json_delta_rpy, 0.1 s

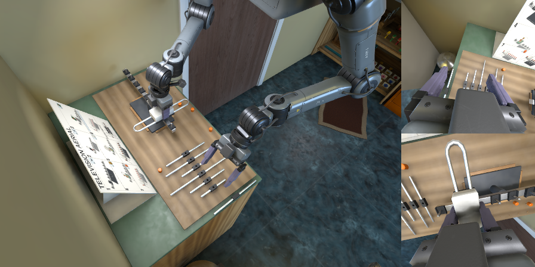R 385 -63 138, 1 -7 -100, 7 -99 8, 50. L 372 297 207, 63 11 -76, 17 -98 0, 94. Base. Camera 624 539 967, -32 -43 -84, -84 54 4

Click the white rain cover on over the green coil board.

{"right": {"position": {"x": 0.0, "y": -0.1, "z": -2.0}, "grip": 0.43}}
